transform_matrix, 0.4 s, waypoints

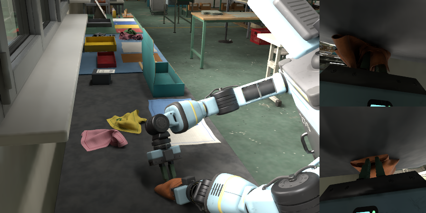R 573 76 18, -28 49 -82, -87 -50 0, 15. L 548 113 23, 43 -75 -50, 86 51 -1, 15. Base. Camera 553 1015 710, 6 -92 -40, -100 -7 2
right matrix: 0.413 -0.865 -0.284 0.573 -0.711 -0.502 0.494 0.076 -0.570 -0.002 -0.822 0.018; gripper: 0.015
left matrix: -0.266 0.863 0.430 0.548 0.429 0.505 -0.749 0.113 -0.863 -0.015 -0.504 0.023; gripper: 0.015
base: 0.000 0.000 0.000

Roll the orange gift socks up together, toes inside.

right matrix: 0.476 -0.829 -0.294 0.580 -0.685 -0.559 0.467 0.063 -0.552 -0.021 -0.834 0.046; gripper: 0.019
left matrix: -0.266 0.863 0.430 0.548 0.429 0.505 -0.749 0.113 -0.863 -0.015 -0.505 0.022
